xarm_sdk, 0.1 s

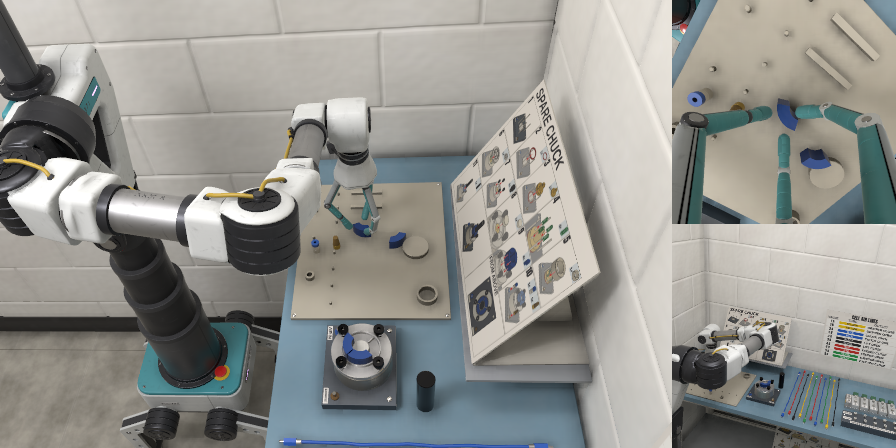R 503 47 39, 0 0 -100, 99 13 0, 32, tips 0 -23 199, 20 11 199, -20 11 200. Base. Camera 591 -821 1073, -10 64 -76, 99 5 -9
arm.set_servo_cartesian([503.5, 47.1, 39.0, 179.9, 0.2, 97.5])
arm.set_gripper_position(158)
arm.move_thumb(0.0, -22.6, 199.5)
arm.move_index(19.8, 11.0, 199.3)
arm.move_middle(-19.6, 11.4, 199.7)
base.move(0.0, 0.0, 0.0)

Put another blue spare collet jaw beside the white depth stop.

arm.set_servo_cartesian([504.2, 47.5, 24.9, 179.8, 0.1, 97.5])
arm.move_thumb(0.0, -22.4, 199.4)
arm.move_index(19.6, 10.8, 199.2)
arm.move_middle(-20.0, 12.1, 199.2)
base.move(0.0, 0.1, 0.0)
